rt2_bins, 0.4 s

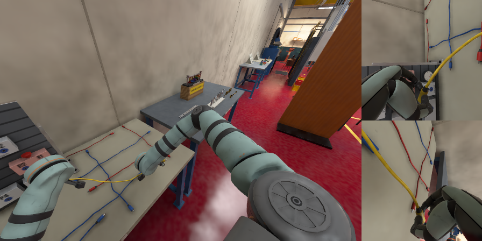R 485 -258 65, -15 -55 -82, 96 -27 0, 3, tips 15 27 90, 15 48 92, 5 36 56. L 564 159 177, 13 56 -82, -98 22 0, 3, tips 15 -28 90, 16 -48 92, 6 -38 52. Base. Head -38 31. Camera 107 -55 638, 64 -52 -57, -61 -79 5

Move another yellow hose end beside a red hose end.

0 131 112 168 127 127 172 255 128 128 128 128 128 128 128 128 126 81 132 98 130 127 163 255 128 128 128 128 128 128 128 128 128 128 128 128 128 128
